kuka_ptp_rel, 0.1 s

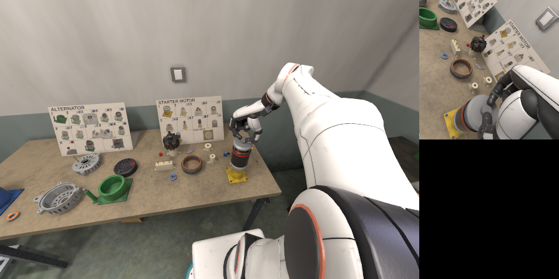R joints 27 -14 110 3 86 -93, 453 -86 248, -11 -6 -99, 81 57 -12, 7, tips 25 44 155, 26 82 157, 9 64 89, -14 61 80, -31 60 72. Torso joints 430. Base. Camera 24 141 655, 74 -13 -66, -17 -98 0

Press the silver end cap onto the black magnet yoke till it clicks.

PTP_REL {A1 -0.06, A2 0.04, A3 0.36, A4 0.23, A5 -0.48, A6 0.04}
GRIP(0.0)
